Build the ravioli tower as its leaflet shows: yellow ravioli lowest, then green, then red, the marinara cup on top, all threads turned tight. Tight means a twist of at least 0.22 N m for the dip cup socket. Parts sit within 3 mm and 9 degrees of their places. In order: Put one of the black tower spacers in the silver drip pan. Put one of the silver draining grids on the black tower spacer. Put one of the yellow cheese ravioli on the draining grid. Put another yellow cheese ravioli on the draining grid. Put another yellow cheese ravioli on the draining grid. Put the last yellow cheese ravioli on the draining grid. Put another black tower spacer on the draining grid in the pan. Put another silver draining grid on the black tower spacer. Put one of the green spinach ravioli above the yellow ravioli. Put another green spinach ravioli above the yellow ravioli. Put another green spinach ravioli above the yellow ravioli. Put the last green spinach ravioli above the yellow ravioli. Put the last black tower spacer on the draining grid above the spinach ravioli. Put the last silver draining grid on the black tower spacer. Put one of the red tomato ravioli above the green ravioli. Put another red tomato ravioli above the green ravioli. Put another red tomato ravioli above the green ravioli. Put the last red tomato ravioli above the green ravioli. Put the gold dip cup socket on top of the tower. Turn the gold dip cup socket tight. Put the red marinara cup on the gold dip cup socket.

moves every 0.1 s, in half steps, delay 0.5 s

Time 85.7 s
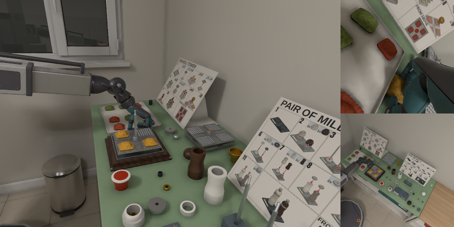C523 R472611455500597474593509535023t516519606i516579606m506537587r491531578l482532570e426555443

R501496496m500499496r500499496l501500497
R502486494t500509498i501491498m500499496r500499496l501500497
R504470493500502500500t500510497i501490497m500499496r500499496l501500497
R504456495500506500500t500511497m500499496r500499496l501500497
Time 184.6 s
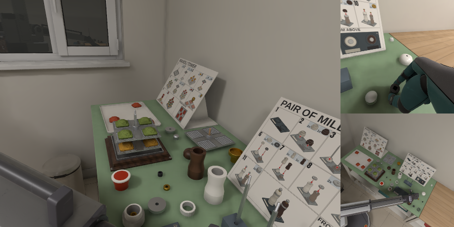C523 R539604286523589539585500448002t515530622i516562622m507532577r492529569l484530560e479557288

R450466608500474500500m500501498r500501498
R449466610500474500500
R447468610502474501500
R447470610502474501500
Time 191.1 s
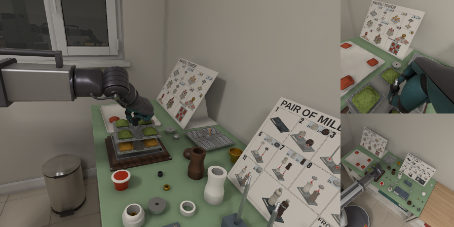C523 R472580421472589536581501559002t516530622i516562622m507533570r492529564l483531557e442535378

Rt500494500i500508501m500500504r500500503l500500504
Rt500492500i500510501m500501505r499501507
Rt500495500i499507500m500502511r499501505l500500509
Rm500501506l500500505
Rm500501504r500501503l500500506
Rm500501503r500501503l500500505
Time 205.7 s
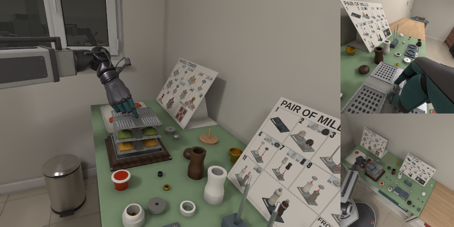C523 R472574421541590515534500406002t516532622i515565622m507533570r492529565l484531556e421530420

R502498499500498500500
hold
R502500499500498500500
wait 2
R502502499t501510497i501490498r500500498
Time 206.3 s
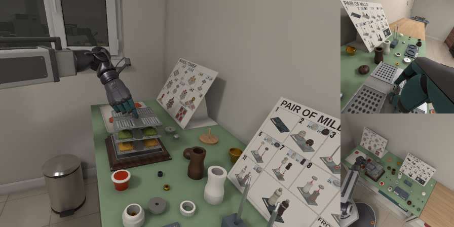C523 R472574421541590515534500406002t516531622i515565622m507533570r492529565l484531556e421530420

Rt500503499i500497499r500500499l500500501
Rt500499500i500501500r499500500l499500500
Rr499500500l501500500
Rt500499500r500500499l501500500
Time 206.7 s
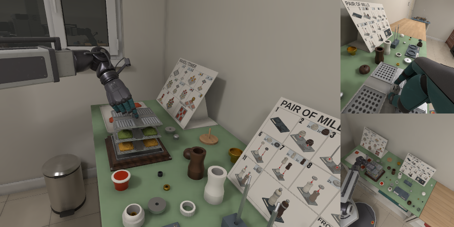C523 R472574421541590516536500407002t515532622i515565622m507533570r492529565l484531556e421530420

Rt500499500i500501500r501500500l501500500
Rt500497500i500503500
Rt500491500i500508500m500500504r500500503l500500502
Rt500492500m500501506r499501505l499500509
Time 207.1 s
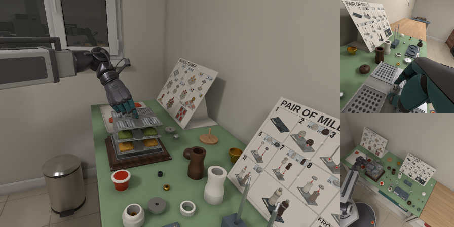C523 R472574421541590516536500407004t515530622i515567623m507533570r492529565l483531556e421531420

Rm500502511r499501505l499500507
R503498497i500501500m500501506l499501509
R503492497i500499500m500500507r500501503l500501506
R501484498m499501506r500501503l500502504
R501482498r500501503l500501502
R502484499r500501503l500501502
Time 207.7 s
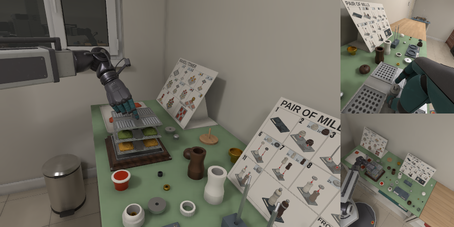C523 R472574421541590516536500407015t515523622i515573623m507533573r492529568l483531559e421531420

R502490499m500501502r500501503
R503496497m500502502l500501502
Rl501500503
R502500499m500501501
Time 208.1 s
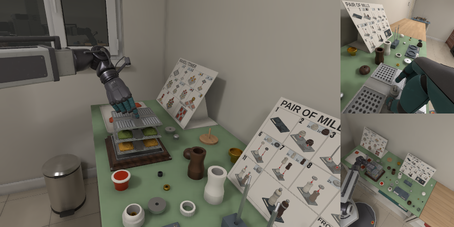C523 R472572421541590516536500407018t515521622i515574623m507534583r492530574l482531567e421529420

Rl500500501
Rt500497501i499505501
Rt500488502i500514500
Rt500477501i500523497
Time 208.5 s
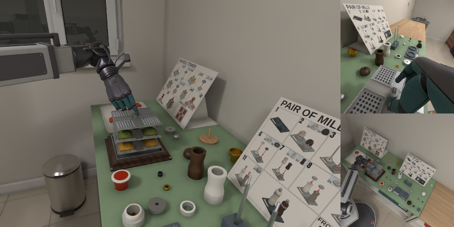C523 R472570421541590516536500407019t515521622i515574623m506535586r492531577l482532569e421527420

Rt500474499i501523495
Rt500480498i500516496
hold
Ri500503499
hold
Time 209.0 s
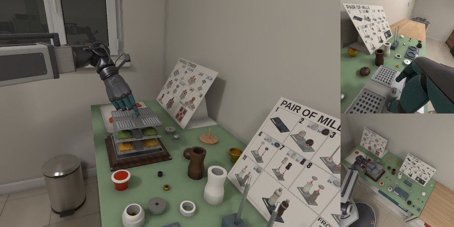C523 R472570421541590516536500407025t515517623i515580623m506536587r492532578l481532570e421527420

Rt500502500i500498501
R503496503499492502500t500506500i500495502
R507492512497484503500t500509500i500492502
R513488533492474506500t500510500i500491503
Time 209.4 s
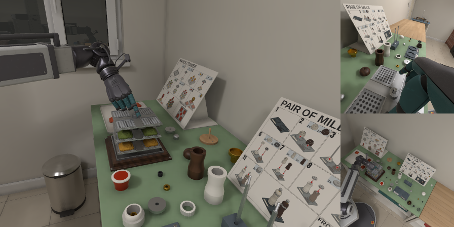C523 R472570421541590516536500407063t515491622i515602619m506536587r492532578l481532570e421527420

R521486556489462509500t500509499i499491500
R523494578486452513500t500510493i499491496
R524504595486444513500t500511487i500491490
R522518596486442513500t500509487i501491486
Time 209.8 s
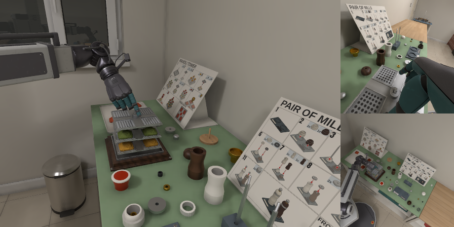C523 R472570422540590517539500408059t515494622i515600620m506536587r492532578l481532570e421527420

R516534594484440512500i500496493
R512548589486440513500t501505496i501496493
R508560586485440514500i500498500m500500499l501500500
R506568579485442514500t500501499i500499498m500499500
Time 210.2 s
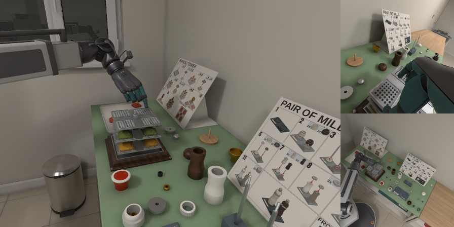C523 R475568436527595518566496425040t515507618i515588619m506536587r492532578l481532570e424524426

R505574574486442513500t500501500i500499500m500499500
R505576568486442513500t500504499i501496498m500499498r500499498l501500499
R505574560486444513500t500501500i500501500m500501500r499500500l500500501
R507556542488454511500i500501498
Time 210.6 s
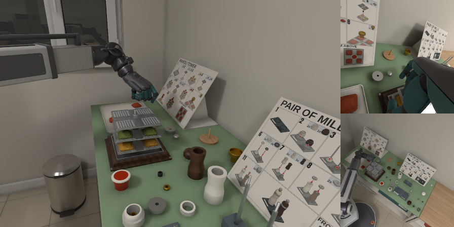C523 R478577457510599514592496461028t516515607i516580608m506536587r492532578l481532570e429528437

R507540527493464510500
R503528511496478505500t500499500i500500498
R502522501
R501512498
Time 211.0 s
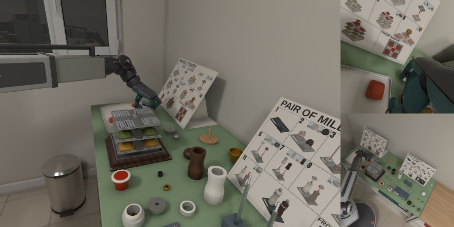C523 R478593473496600502600504503023t516518607i516578607m506535586r492531577l482532570e436538447

R502502499501500502500
hold
R502500499500500500500
R501500498
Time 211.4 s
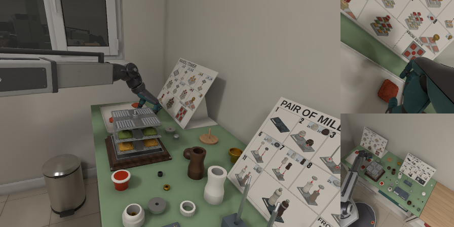C523 R479602478491599494596510526025t516517607i516579605m506537587r491532578l481532571e441545451

hold
hold
R502508499
R501518498
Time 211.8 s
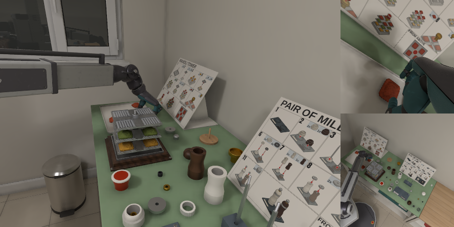C523 R479603478490599495596511526025t516517607i516579605m506537587r491532578l481532571e442546451

R501528496
R501534496
R501530496
R501522498
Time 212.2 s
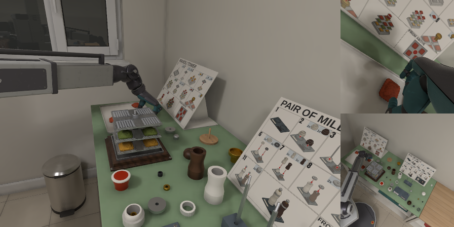C523 R479603478490599495596511526025t516517607i516579605m506537587r491532578l481532571e442546451

hold
hold
Rt500501499i500498500
R502502499t501504498i501495501
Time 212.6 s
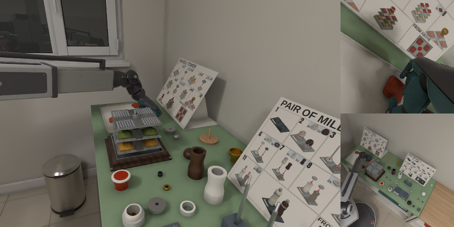C523 R479609478490599494596511526025t516517607i516579605m506537587r491532578l481532571e442551451

Rt501504498
Rt500501500i500500501
R501502498t499503500i500496499m500499499r500499498l501500499
Rt500507498i501492497m500498496r501499496l502499496
Rt501511497i502489496
